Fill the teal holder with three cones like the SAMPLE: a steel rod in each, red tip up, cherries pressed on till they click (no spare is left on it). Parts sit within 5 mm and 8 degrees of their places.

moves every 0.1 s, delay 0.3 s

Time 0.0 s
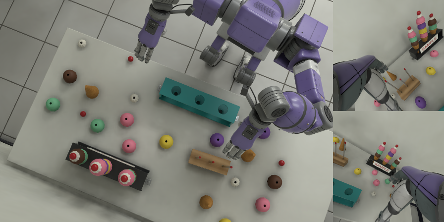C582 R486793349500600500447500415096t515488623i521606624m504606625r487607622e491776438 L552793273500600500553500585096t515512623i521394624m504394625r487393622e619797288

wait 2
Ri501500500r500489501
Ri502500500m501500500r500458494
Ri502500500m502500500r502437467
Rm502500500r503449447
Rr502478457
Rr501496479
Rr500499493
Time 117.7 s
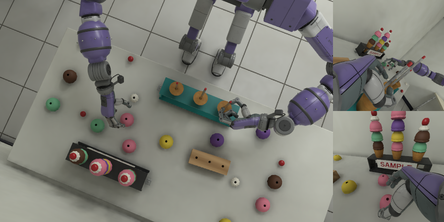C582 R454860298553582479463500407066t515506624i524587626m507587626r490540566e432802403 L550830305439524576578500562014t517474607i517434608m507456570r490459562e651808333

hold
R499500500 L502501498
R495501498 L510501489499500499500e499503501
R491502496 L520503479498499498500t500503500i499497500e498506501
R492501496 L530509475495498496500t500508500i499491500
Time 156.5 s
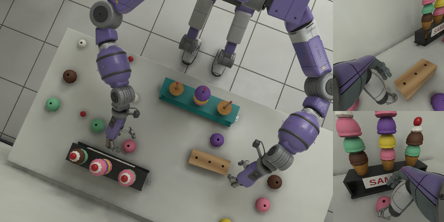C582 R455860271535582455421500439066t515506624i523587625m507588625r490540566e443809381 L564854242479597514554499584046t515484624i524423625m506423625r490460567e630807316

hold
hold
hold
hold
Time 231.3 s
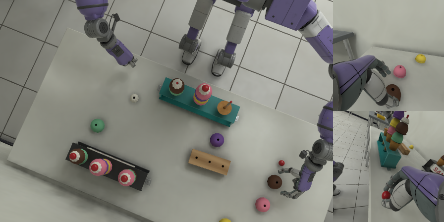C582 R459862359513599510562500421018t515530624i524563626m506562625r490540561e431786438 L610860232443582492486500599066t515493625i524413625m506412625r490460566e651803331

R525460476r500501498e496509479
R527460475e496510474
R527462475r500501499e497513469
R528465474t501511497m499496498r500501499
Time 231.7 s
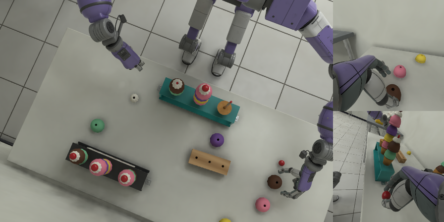C582 R468844350514598511562500421018t515530624i523563625m507562625r490541558e430787435 L610861232444582492486500599066t515493625i524413625m506412625r490460566e651803331

R529466473
R531468471
R532470470
R533473469
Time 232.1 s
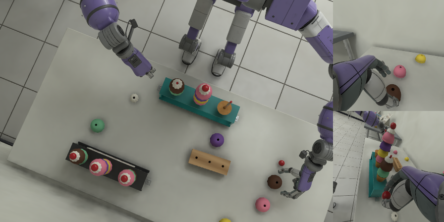C582 R479829339514598511562500421018t515530624i523563625m506562625r490543556e429792421 L610860232444582492486500599066t515493625i524413625m506412625r490460566e651803331

R534475469
R529481473
R523486479
R513493488
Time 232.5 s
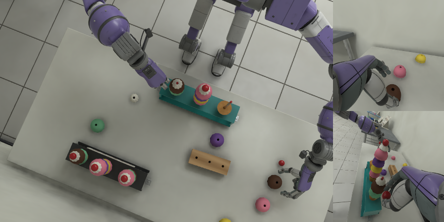C582 R493816326514598511562500421018t515530624i523563625m506562624r490543556e431796399 L610860232444582492486500599066t515493625i524413625m506412625r490460566e651803331

hold
hold
hold
hold
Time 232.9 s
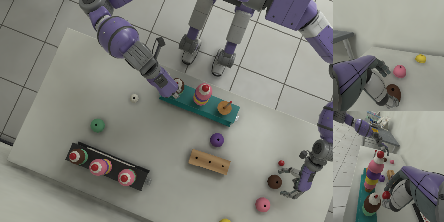C582 R501811319514598511562501421018t515530624i523563625m506562624r490543556e436795384 L610861232444582492486500599066t515493625i524413625m506412625r490460566e651803331

R505501504
R509501508
R511502509
R510502508
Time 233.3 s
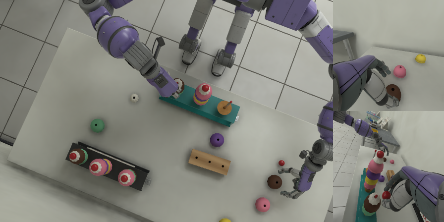C582 R501811319514598511562500421018t515530624i523563625m506562624r490543556e436795384 L610860232443582492486500599066t515493625i524413625m506412625r490460566e651803331

R507503505
R503505502e499499502
R500506500
R499506500
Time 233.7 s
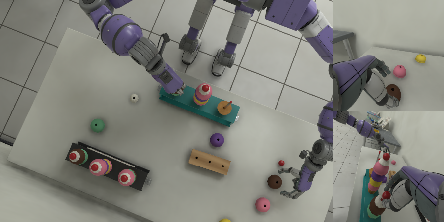C582 R505812322514598511562500421018t515530624i523563625m506562624r490543556e436796385 L610860232443582492486500599066t515493625i524413625m506412625r490460566e651803331

R500506500
R500505500
hold
hold
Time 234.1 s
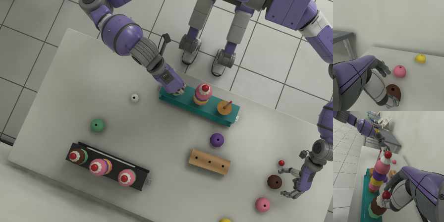C582 R505815322514598511562500421018t515530624i523563625m506562624r490543556e436796385 L610860232444582492486500599066t515493625i524413625m506412625r490460566e651803331

hold
R500502500t502516495i499491497m500494498
R500504500t502519494i499489496m500493497
R500506500m500492497
R500505500i498490497
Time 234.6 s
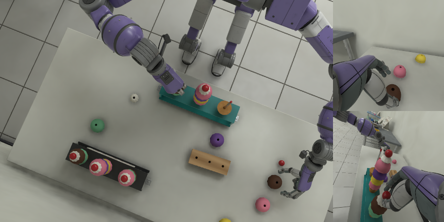C582 R505816322514598511562500421018t515530624i523563625m506562624r490543556e436797386 L610860232443582492486500599066t515493625i524413625m506412625r490460566e651803331

R500503500
hold
R500502500
hold
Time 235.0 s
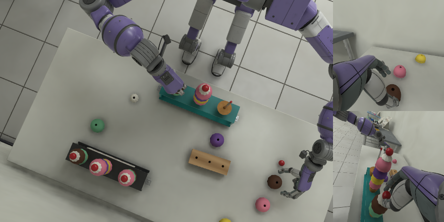C582 R505817322514598511562500421016t514531624i524563625m506561624r490543556e436797386 L610860232443582492486500599066t515493625i524413625m506412625r490460566e651803331

R500500500
hold
hold
hold
R500500500
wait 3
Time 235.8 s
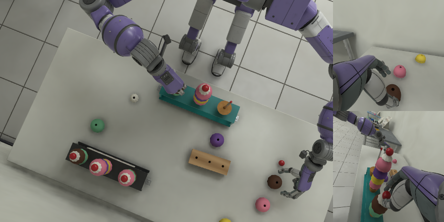C582 R505817322514598511562500421017t514531624i523563625m506562625r490543556e436797386 L610860232443582492486500599066t515493625i524413625m506412625r490460566e651803331

Rt503517495
Rt502508498i499495499m500497499
Rt500499500i500501500m500501500
hold
Rt500499500i500502500m500502500
Rt500498500i500502500m500502500
Rt500497500i500503500m500503500
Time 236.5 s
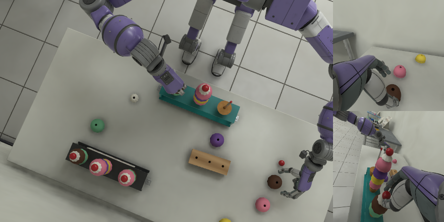C582 R505817322514598511562500421019t515529624i524564625m506563625r490543556e436797386 L610860232443582492486500599066t515493625i524413625m506412625r490460566e651803331

Rt500494500i500505500m500507500r500498504
Rr500497506
Ri500503500r500498508
hold
R497492499501501499500r500500504
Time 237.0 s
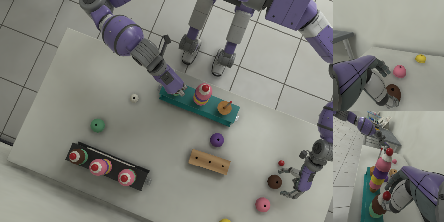C582 R505817322514598511562500421029t514525624i524569625m506569625r490542558e436797386 L610860232443582492486500599066t515493625i524413625m506412625r490460566e651803331

R493481498501503498500i500501500
R484483497502507497500t500494500i500506500m500506500
R474497495504512494500t501488500i500512500m500512500r500500501
R466508493505516492500t501485500i500515500m500515500
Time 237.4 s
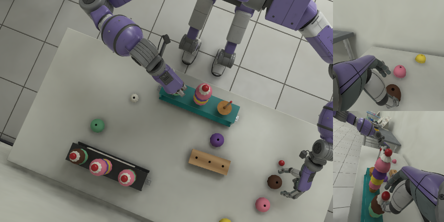C582 R505815322515598512561500421033t514523624i524571625m506571625r490540565e436797386 L610860232443582492486500599066t515493625i524413625m506412625r490460566e651803331

R464514492505516491500t500489500
R465515493504516491500i500505500
R464516493504517491500
R464516493503517491500
